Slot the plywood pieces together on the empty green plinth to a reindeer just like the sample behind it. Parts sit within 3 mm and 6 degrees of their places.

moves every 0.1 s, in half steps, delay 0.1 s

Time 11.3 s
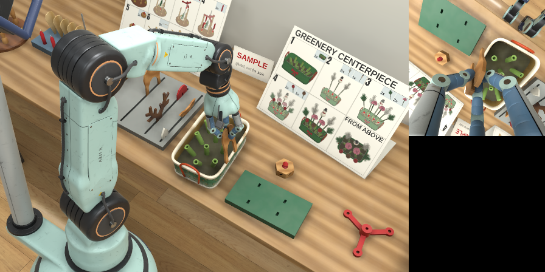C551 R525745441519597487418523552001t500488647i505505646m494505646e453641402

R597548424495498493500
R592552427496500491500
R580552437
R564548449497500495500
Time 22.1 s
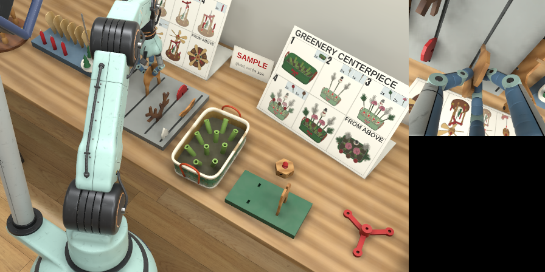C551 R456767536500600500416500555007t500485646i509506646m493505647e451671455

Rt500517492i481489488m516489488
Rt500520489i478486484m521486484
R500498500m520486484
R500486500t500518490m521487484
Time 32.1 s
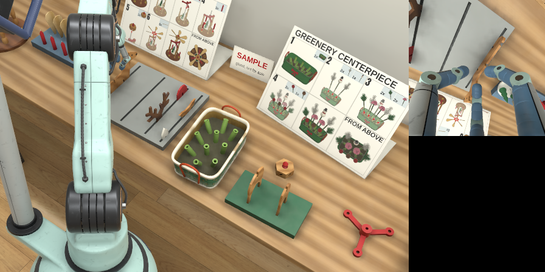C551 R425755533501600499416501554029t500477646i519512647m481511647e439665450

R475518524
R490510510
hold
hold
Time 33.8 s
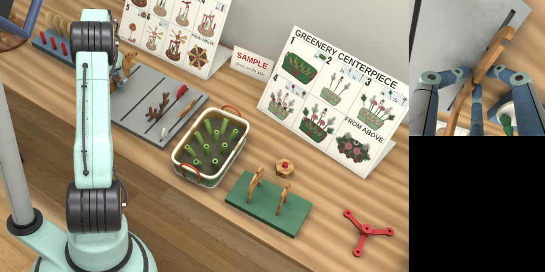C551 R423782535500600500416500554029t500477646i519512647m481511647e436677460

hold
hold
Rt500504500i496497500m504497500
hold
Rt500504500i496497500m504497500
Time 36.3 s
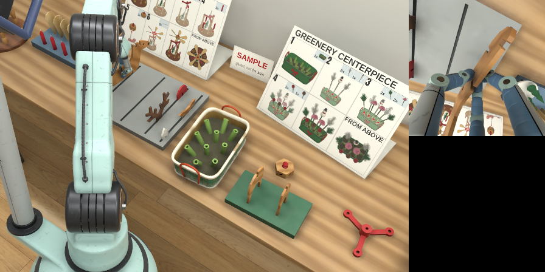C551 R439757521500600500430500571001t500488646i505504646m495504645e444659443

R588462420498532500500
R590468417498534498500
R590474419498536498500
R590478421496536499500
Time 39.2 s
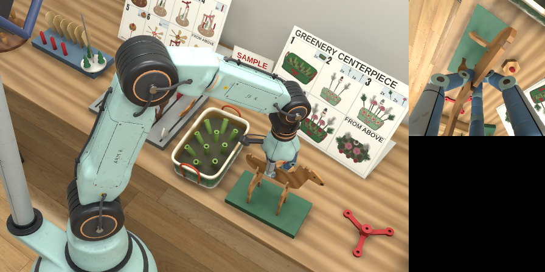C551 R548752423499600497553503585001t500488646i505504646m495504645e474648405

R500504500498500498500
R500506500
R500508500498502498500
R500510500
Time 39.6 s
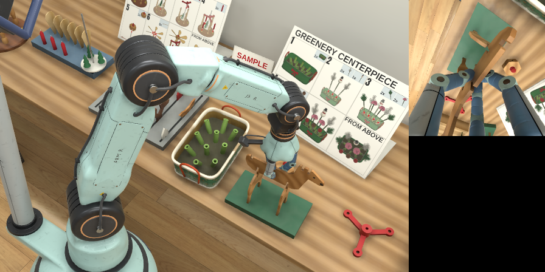C551 R548753423500600496553503585001t500488646i505504646m495504645e474648406

R500510500
R500510500
R500510500
R498510500
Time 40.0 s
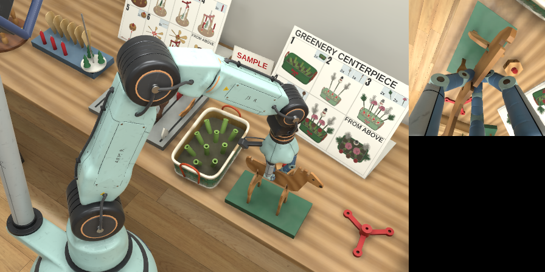C551 R548755423500600496553503584001t500488646i505504646m495504645e475648406

R498510500
R500510500
R502510500
R500510500
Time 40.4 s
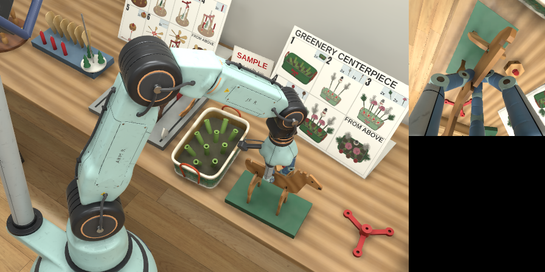C551 R548757423500600496553503584001t500488646i505504646m495504645e476649406

R500510500
R500510500
R500510500
R500510500
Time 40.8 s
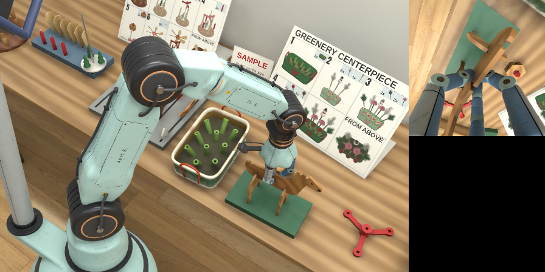C551 R548760423500600496553503584001t500488646i505504646m495504645e477649407

R500510500
R500510500
R500510500
R500510500
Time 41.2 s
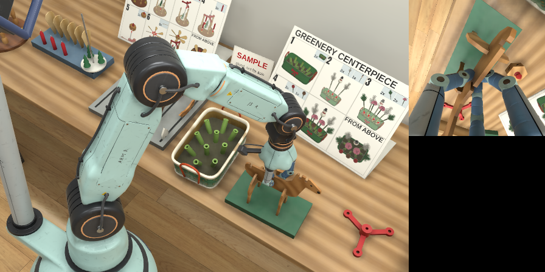C551 R548762423500600496553503584001t500488646i505504646m495504645e478650407

R500510500
R500510500
R500510500
R500510500
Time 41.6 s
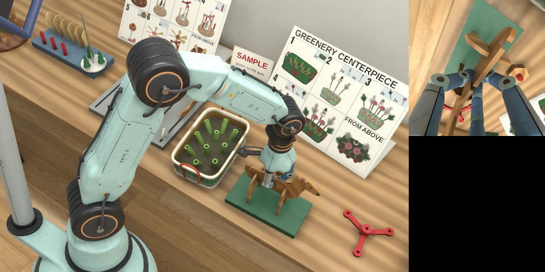C551 R548764423500600496553503584001t500488646i505504646m495504645e479651407

R500510500
R500506500
hold
R500500500
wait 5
Rt500512494i486491490m514492491
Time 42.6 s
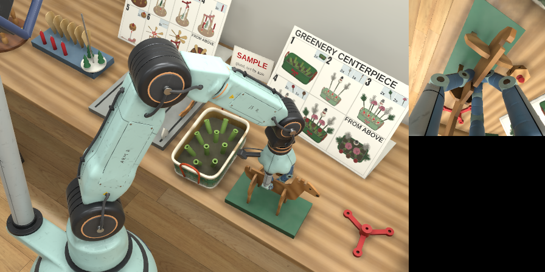C551 R548765423500600496553503584001t500488646i505504646m495504645e480651408

Rt500501500i499500500m501500500
Rt500498500i502501500m498501500
Rt500496500i503502500m496502500
Rt500491500i510505500m491504500
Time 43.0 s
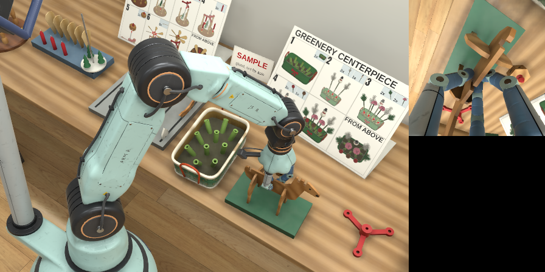C551 R548765423500600496553503584008t500484646i508506646m492506646e480651408

Rt500490499m491504500
Rt500496500i509504500m492504501
Rt500501500i505502500
R500498502
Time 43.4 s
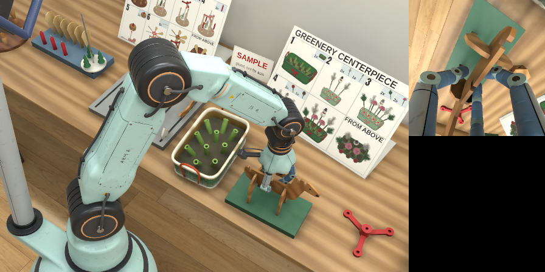C551 R548765423500600496553503584025t500479646i517510646m483510646e480651408

R501494504
R502488502
R502478500
R499462504
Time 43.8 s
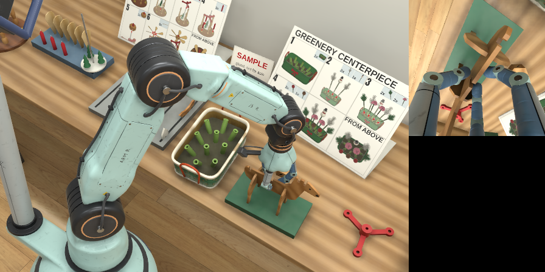C551 R548761424500600496553503584025t500480646i518511646m483510646e479650407

R494440509
R478440533500492500500
R455466571500478500500
R438490598500466500500
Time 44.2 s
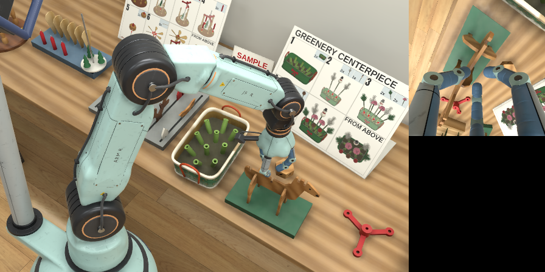C551 R541752435501600496544503590025t500480646i518511646m483510646e471647407

R432502608502458502500
R432506606502452502500
R430510605502448502500
R430512605504448503500
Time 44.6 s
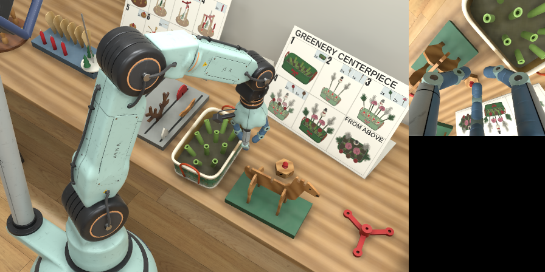C551 R528753455502600496514503599025t500480646i518511646m483510646e466647412

R432512608504446503500
R432514608504444503500
R432516606504444503500
R432516608504444503500
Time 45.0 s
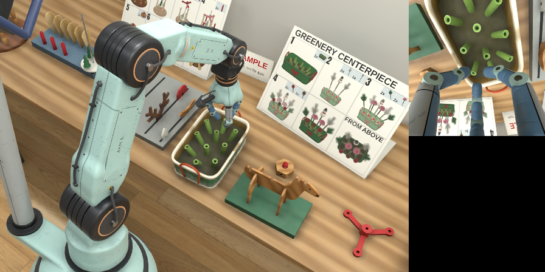C551 R513756478501600498473502596025t500480646i518511646m483510646e465649420

R432518608502442502500
R432520608502444502500
R432520608504448503500
R432522608504450503500
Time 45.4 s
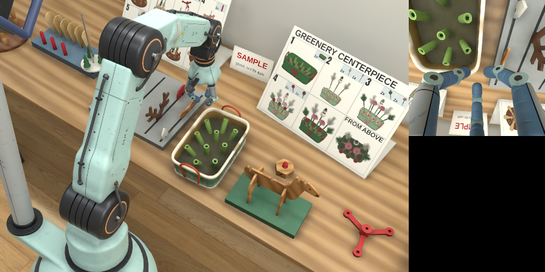C551 R496760504501600499433501574025t500480646i518511646m483510646e464656432

R432524606502454502500
R438526598502462502500
R448526584502472500500
R460522564502484500500
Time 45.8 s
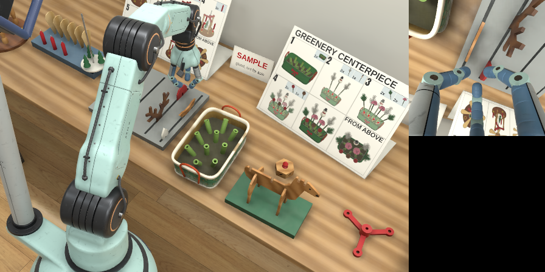C551 R483765524500600499417501555025t500480646i518511646m483510646e462666446

R474520540
R488514520
R497506506502500500500
R500502500
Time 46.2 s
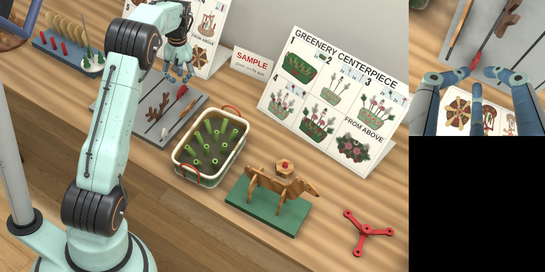C551 R480767528500600500416500554025t500480646i518511646m483510646e461669451

hold
hold
R502508500t500498500i502501500m498501500
R504520503
R504536503t500498500m498501500
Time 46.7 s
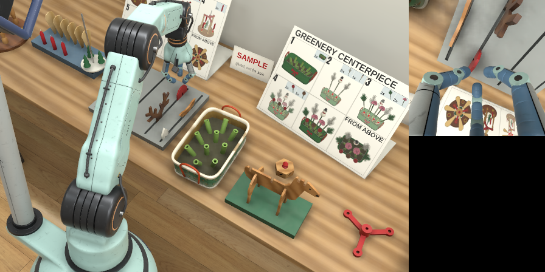C551 R481769528500600500416500554027t500478646i519511646m482511646e461670451

R504546501
R504540501
R502526500
R500512500
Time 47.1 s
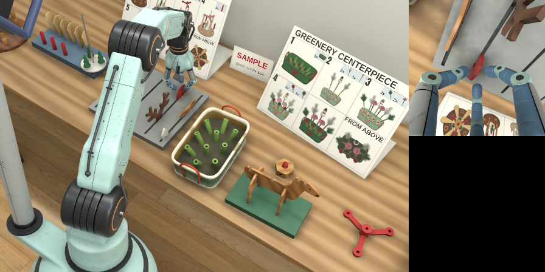C551 R481777528500600500416500554029t500477646i520512646m481512647e462674454

R500504500
hold
hold
Rt500505500i496498500m504497500
hold
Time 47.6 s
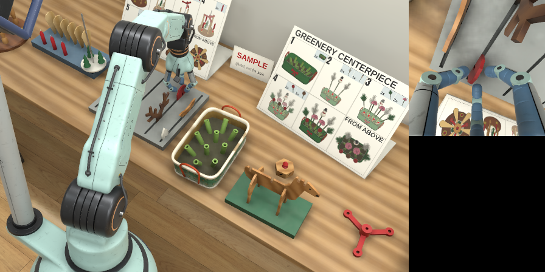C551 R481778528500600500416500554028t500478646i519511646m481511647e462674454

Rt500505500i496498500m504497500
Rt500505500i496497500m504498500
Rt500505500i496497500m504498500
Rt500505500i496497500m504498500
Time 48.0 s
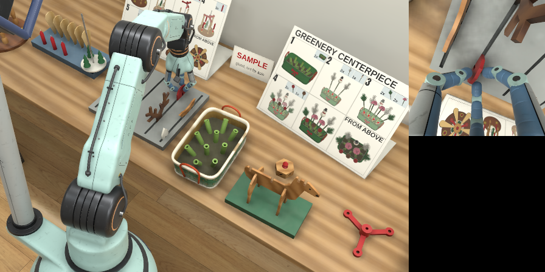C551 R481778528500600500416500554017t500484646i515509646m485508647e462674454

Rt500505500i496498500m505497500
Rt500503500i496498500m505497500
Rt500499500i496497500m500499500
Ri495497499m499500499
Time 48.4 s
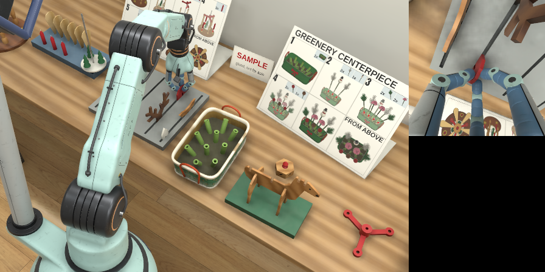C551 R481778528500600500416500554009t500487647i510507647m490507647e462674454

Ri495496499
Rt500505498i497497498m505497498
Rt500512495i491493494m513492494
Rt500518491i484489488m520488488
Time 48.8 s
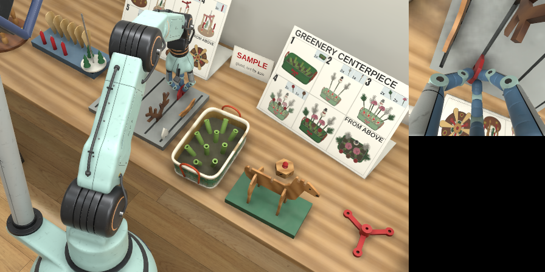C551 R481778528500600500416500554004t500487647i507505646m492505646e462674454

R500498500t500519489i482488486m518488487
R500486500i482487486m516488488
R500472498
R509450485t500517491i483487487m515488489
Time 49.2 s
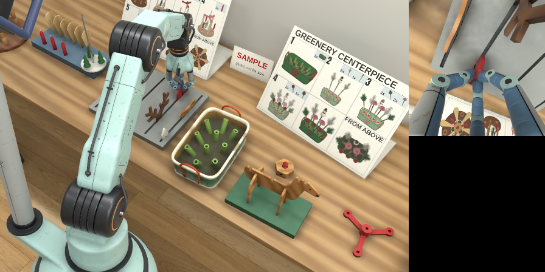C551 R481775528500600500416500554002t500489646i506505645m495505645e462672453

R520432467
R538426438
R552432414t500518490i484486487m514487489
R561440401m517488487
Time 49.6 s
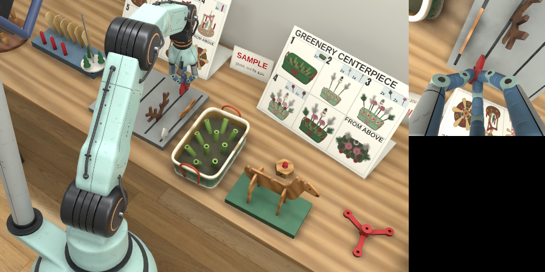C551 R487762518500600501416500554002t500488647i506505645m495505645e463661441

R563448400498498500500
R563454398
R564458396
R566462392496500497500
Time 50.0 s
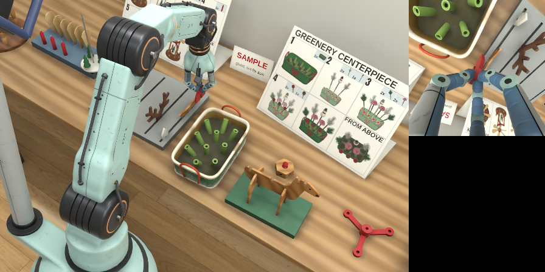C551 R501751496500600501415500553001t500488647i506504645m495505645e463651424

R566466394
R566468392
R567470390
R568474392
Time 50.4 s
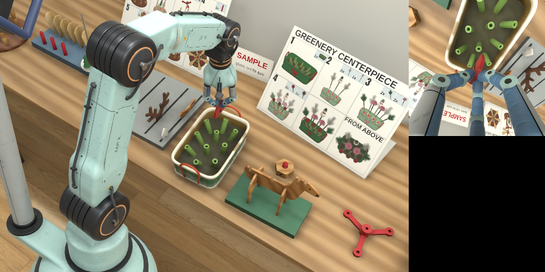C551 R517743470501600500416501554001t500488647i506504645m495505645e461645412

R568478392
R569482390496498497500i485486488
R569486388
R569494388
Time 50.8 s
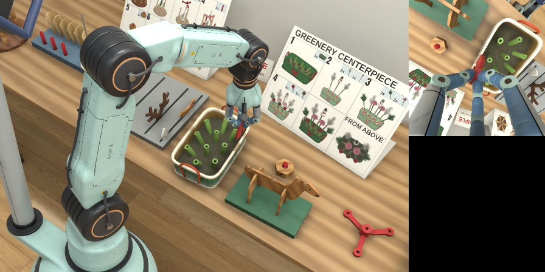C551 R530739449502600500415502553001t500488647i506504645m495505645e461643406

R569502390
R562514404
R551526422
R531530453
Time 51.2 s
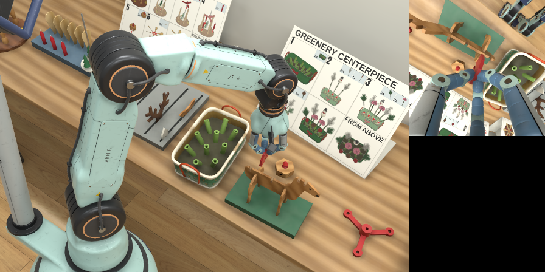C551 R544740427502600499415502553001t500488647i506504645m495505645e467644404

R514528478
R505516495
R500506500
R500502500
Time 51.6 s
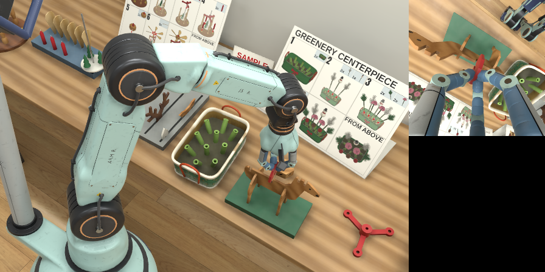C551 R547745423502600499415503553001t500488647i506504645m495505645e469645404

hold
Ri486487489m516487487
R500502502498506498500
R497504504497510495500
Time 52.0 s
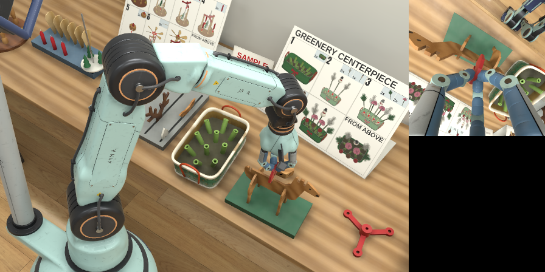C551 R547745423503600498416504554001t500488647i506504645m495505645e469645404

R498508502
R498510500
R500512500
R500510500m516486486
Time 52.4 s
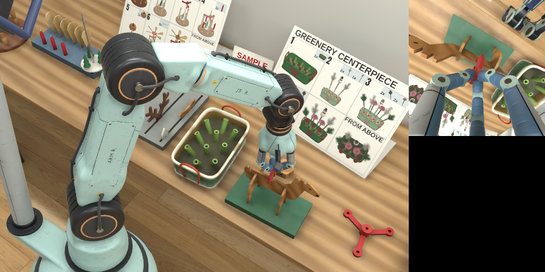C551 R546747423504600497418505556001t500488647i506504645m495505645e469645404

R500510500
R500510500
R500510500
R500510500
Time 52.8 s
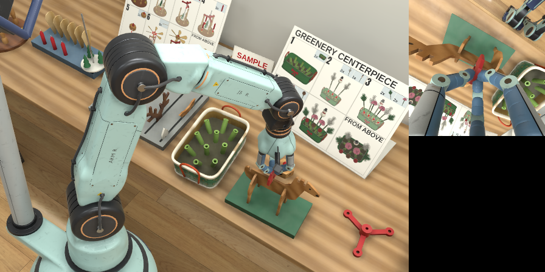C551 R546749423504600497418505556001t500488647i506504645m495505645e470646404

R500512500
R500512500i487487490
R500510500
R500510500
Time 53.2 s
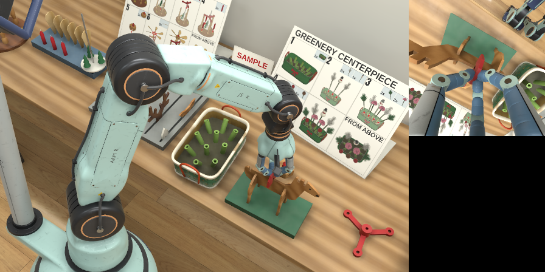C551 R546752423504600497418505556002t500488647i506504646m495505645e471646405

R500510500
R500510500
R500510500m516485485
R500510500
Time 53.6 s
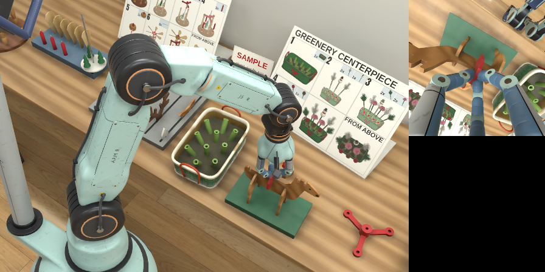C551 R546754423504600497418505556001t500488647i507504646m495504644e472647405

R500510500
R500510500
R500510500
R500510500
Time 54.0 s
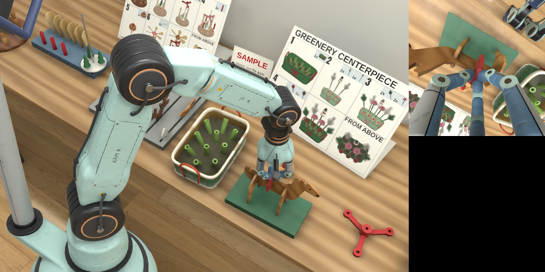C551 R547756423504600497418505556001t500488647i507504646m495504644e473647406

R500500500
hold
Ri488487490m516484485
hold
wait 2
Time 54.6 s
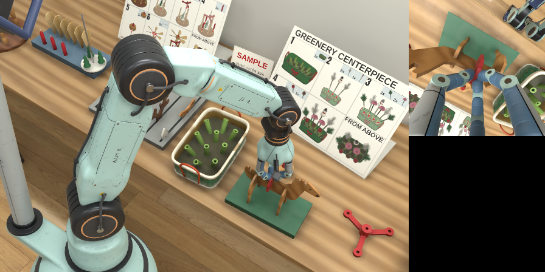C551 R547756423504600497418505556001t500488647i507504646m495504644e473647406

Ri488490492m516486486
Rt500509496i494494496m508492494
Rt500499500i501500500m499500500
Rt500497500i502501500m498501500
Rt500496500i504502500m496502500
Rt500493499i508504500m492504500
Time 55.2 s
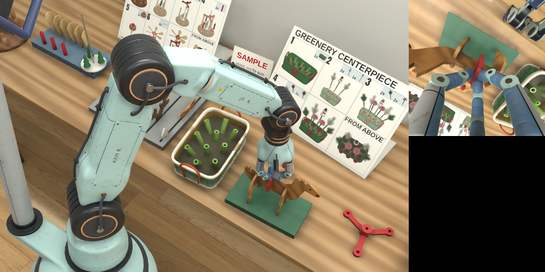C551 R547756423504600497418505556007t500485647i509505646m493506645e473647406

Ri508504500m491504501
Ri507504501
Rt500500501i503502501m496501502
R498498502t500502500
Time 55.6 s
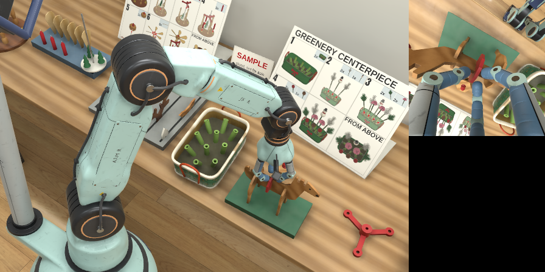C551 R547756423504600497418505556023t500479646i516509646m485509646e473647406

R496494501t500502500m499500501
R496488501
R498480502
R491474517
